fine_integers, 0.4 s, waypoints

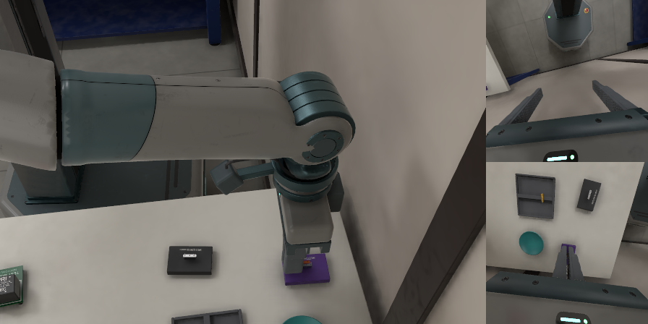R 436 -638 38, 0 -3 -100, -5 100 -3, 4. L 435 -84 314, 0 0 -100, 0 100 0, 128. Camera 360 -995 684, 2 63 -78, 100 -3 0
43593,-63843,3834,-799,31398,-531,384,43463,-8387,31418,9,-31404,-30,12800

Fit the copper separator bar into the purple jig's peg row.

44152,-63539,3719,-797,31395,-561,530,43440,-8371,31422,8,-31414,-13,12800
